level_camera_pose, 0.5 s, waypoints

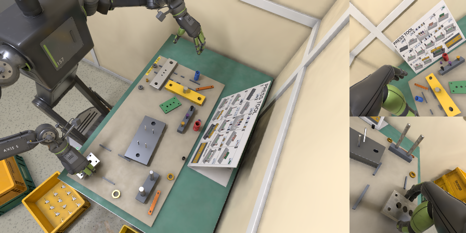R -313 922 240, 0 100 0, 75 0 -66, 53, tips 15 11 125, 24 78 125, 7 79 126, -10 41 58, -22 41 52. L 99 679 701, 0 100 0, -89 0 45, 96, tips 15 12 123, 21 -106 124, 4 -106 125, -13 -107 122, -28 -104 102. Base. Camera 972, 6 88 46, 100 -7 0
R422731310500600500575500434053t500500500i500500500m500500500r500500500l500500500 L525670425500600500411500545096t500500500i500500500m500500500r500500500l500500500 B500500500

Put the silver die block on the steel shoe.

R422728310500600500576500435037t502534493i499484497m499483495r500502498l500500499
